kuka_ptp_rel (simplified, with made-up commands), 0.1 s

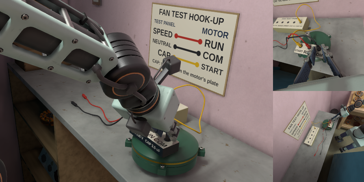R joints 0 -32 -52 142 5 21 -42, 309 -275 128, 68 -21 -71, -30 -95 0, 23. Torso joints 254. Base. Camera -208 -305 429, 91 18 -38, 21 -98 5

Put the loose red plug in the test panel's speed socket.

PTP_REL {A1 -0.87, A2 -0.62, A3 -0.43, A4 0.00, A5 -2.34, A6 -0.04, A7 2.25}
